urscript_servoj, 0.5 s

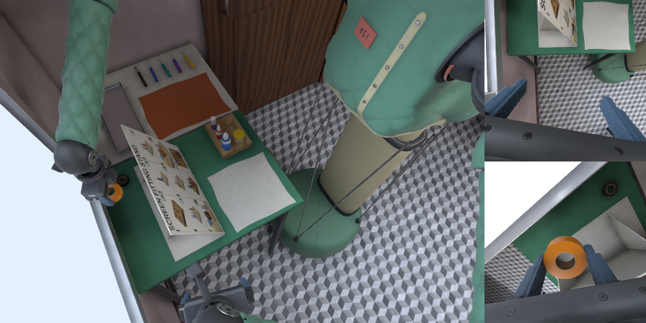R joints 98 30 -122 88 98 -62 79, 857 -151 1075, 0 0 -100, -41 -91 0, 55. L joints 47 50 -44 109 88 -94 -56, 713 247 1180, -10 -39 -91, -97 26 0, 110. Torso joints 925. Base. Camera 701 337 1880, -24 -42 -87, -87 49 0
servoj([1.7040, 0.5304, -2.1309, 1.5384, 1.7039, -1.0779, 1.3720]) # right
rq_move(127) # right
servoj([0.8189, 0.8747, -0.7677, 1.9083, 1.5357, -1.6446, -0.9839]) # left
rq_move(0) # left
set_torso([0.925])
set_base([0.000, 0.000, 0.0000])

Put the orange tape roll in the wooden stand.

servoj([1.8073, 0.6910, -2.1811, 1.8325, 1.6323, -1.0811, 1.5038]) # right
rq_move(149) # right
servoj([0.8207, 0.8740, -0.7674, 1.9065, 1.5367, -1.6462, -0.9841]) # left
set_torso([0.924])
set_base([0.000, 0.000, -0.0003])
